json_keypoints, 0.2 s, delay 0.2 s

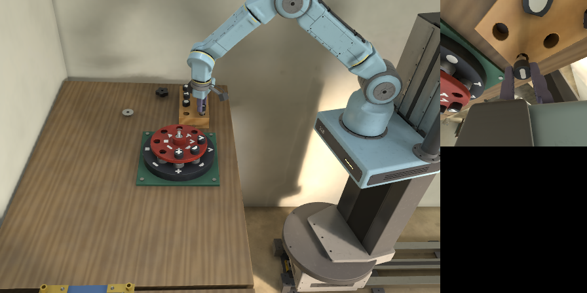R 589 -209 73, 0 0 -100, -64 -77 0, 24. Camera 926 880 880, -28 -71 -65, -95 30 7
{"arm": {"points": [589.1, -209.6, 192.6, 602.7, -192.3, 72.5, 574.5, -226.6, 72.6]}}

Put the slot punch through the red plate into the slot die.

{"arm": {"points": [629.8, -166.0, 280.4, 636.2, -159.5, 160.3, 622.3, -173.9, 160.5]}}
